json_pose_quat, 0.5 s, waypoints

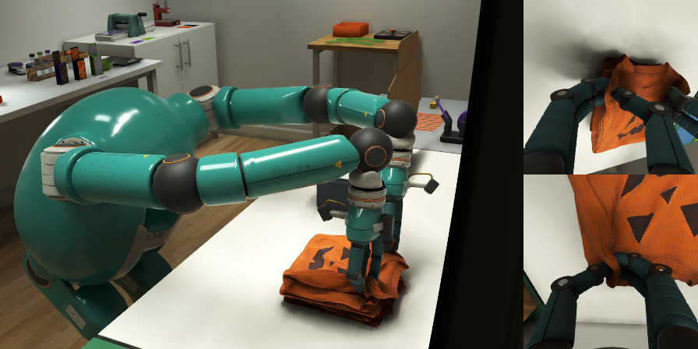R 677 -161 847, 0 -8 -100, -2 100 -8, 0, tips 0 -5 141, 12 10 145, -12 12 145. L 675 -17 850, 7 -31 -95, 22 -92 32, 0, tips 0 8 142, 12 -9 145, -12 -9 145. Base. Camera 976 -996 1408, -46 80 -38, 87 49 -3
{"right": {"position": [0.677, -0.161, 0.847], "rotation": [0.001, -0.008, 0.999, -0.041], "gripper": 0.000, "thumb": [0.000, -0.005, 0.141], "index": [0.012, 0.010, 0.145], "middle": [-0.012, 0.012, 0.145]}, "left": {"position": [0.675, -0.017, 0.850], "rotation": [0.160, 0.980, 0.117, 0.018], "gripper": 0.000, "thumb": [0.000, 0.008, 0.142], "index": [0.012, -0.009, 0.145], "middle": [-0.012, -0.009, 0.145]}, "base": [0.000, 0.000, 0.000]}

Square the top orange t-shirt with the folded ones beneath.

{"right": {"position": [0.677, -0.158, 0.846], "thumb": [0.000, 0.015, 0.129], "index": [0.012, -0.009, 0.135], "middle": [-0.012, -0.008, 0.136]}, "left": {"position": [0.674, -0.017, 0.850], "thumb": [0.000, -0.014, 0.129], "index": [0.012, 0.010, 0.136], "middle": [-0.012, 0.011, 0.135]}}
